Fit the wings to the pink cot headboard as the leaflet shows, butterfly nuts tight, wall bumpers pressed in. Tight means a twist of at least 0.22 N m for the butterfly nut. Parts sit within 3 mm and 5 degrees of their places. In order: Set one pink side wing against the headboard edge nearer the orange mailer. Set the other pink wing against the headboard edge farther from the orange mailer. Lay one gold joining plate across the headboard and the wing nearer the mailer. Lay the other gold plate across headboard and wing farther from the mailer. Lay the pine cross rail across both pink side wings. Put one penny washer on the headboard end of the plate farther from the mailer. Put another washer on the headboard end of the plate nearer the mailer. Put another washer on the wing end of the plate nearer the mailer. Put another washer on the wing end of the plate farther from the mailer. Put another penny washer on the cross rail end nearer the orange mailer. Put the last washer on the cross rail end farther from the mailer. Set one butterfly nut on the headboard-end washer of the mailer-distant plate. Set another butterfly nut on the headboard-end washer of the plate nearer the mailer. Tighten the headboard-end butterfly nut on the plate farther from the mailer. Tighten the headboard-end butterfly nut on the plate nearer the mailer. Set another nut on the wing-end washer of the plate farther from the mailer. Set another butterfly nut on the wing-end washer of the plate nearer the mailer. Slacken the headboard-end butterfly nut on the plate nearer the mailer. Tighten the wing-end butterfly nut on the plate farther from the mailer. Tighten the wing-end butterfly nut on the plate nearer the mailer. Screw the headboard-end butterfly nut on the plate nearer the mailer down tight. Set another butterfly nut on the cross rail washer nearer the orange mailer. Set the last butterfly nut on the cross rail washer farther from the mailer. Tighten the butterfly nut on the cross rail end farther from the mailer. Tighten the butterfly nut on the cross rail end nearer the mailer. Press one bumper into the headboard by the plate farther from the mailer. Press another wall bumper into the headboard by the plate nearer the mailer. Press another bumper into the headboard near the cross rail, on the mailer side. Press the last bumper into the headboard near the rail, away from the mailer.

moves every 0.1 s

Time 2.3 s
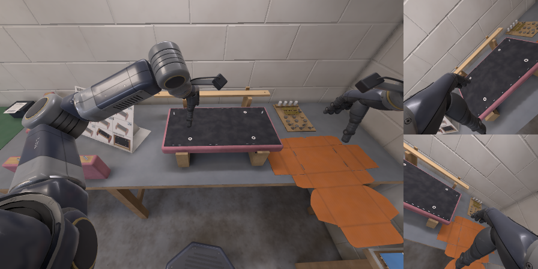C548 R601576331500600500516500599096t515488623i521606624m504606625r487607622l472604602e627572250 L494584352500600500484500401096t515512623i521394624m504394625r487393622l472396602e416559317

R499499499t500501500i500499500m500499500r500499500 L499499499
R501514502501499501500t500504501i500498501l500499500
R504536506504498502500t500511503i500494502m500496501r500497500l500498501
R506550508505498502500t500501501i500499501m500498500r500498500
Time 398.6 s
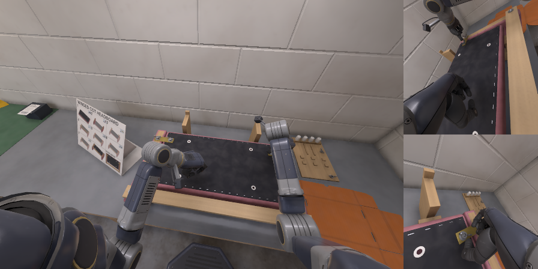C548 R588644356500600500586500551017t517524606i517570608m506544574r490540566l479539559e568623269 L497643323500600501411500455001t518465606i519442607m506456573r490460565l479461559e445633256

L536498460500505500500t499499501i499500501m500500501r500500501l500500501
L536498460500505500500t500496498i501505498m500500499r500500499l500500499
L536499460499504499500t500499502i500501502m500500501r500500501l500500501
L535499460499504499500t501497499i501504499m500500499r500500499l501500500
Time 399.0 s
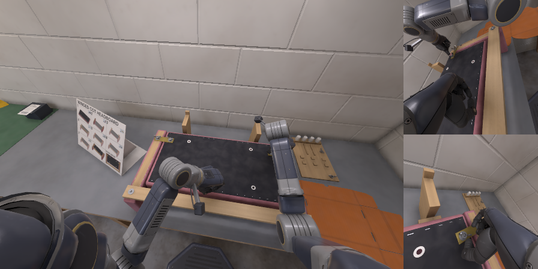C548 R588644356500600500586500551017t517524606i517570608m506544574r490540566l479539559e568623269 L513643305501600500408500461000t518462605i519445607m506457573r490460565l478461559e448633248

L533501462500504500500t501490495i501509495m500500498r500499498l501500498
L529505467500503500500t500497501i500504501m500500501r500500501l500500501
L519511478500502500500i500502502l500500501
L509514489t499498502e505498481
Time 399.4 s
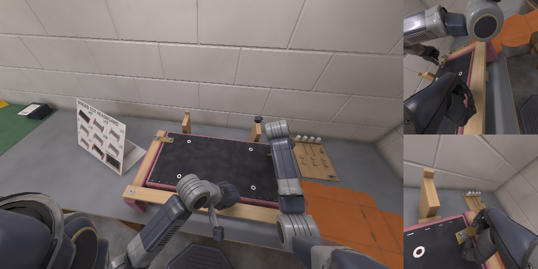C548 R588644356500600500586500551017t517524606i517570608m506544574r490540566l479539559e568623269 L524646293500600500406500465000t518460607i519447608m507457574r490460566l479461559e448633244

L502509496t500498499i500502499m500499500r500500499l500500499e505498485
Lt500497498i500503498m500500497r500500497l500500498e502500495
Li501503498l501500497
L499500500m500500497r500500497
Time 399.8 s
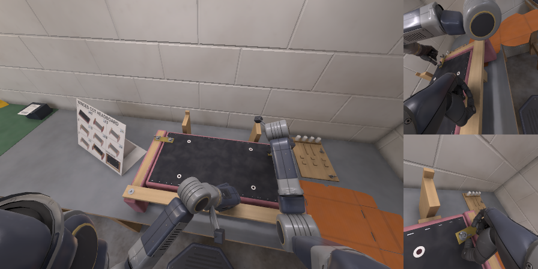C548 R588644356500600500586500551017t517524606i517570608m506544574r490540566l479539559e568623269 L524648293500600500406500465000t517459606i519448608m507457571r490460563l479461557e449633240

Lm500500497r500499498l500499498
L499502499
L499504499r500499498l500499499
L499505500
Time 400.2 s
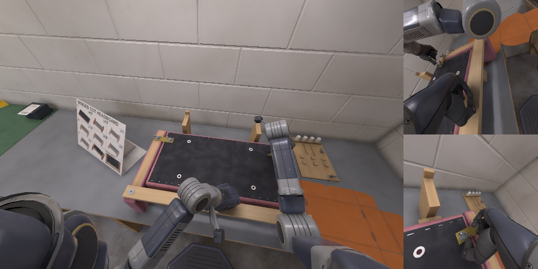C548 R588644356500600500586500551017t517524606i517570608m506544574r490540566l479539559e568623270 L524649293500600500406500465000t517459606i520448608m507457569r490459561l479460556e450632239

L499506500t500498499i500502499
L499505500
L498505499
L498506500t502490494i502509495
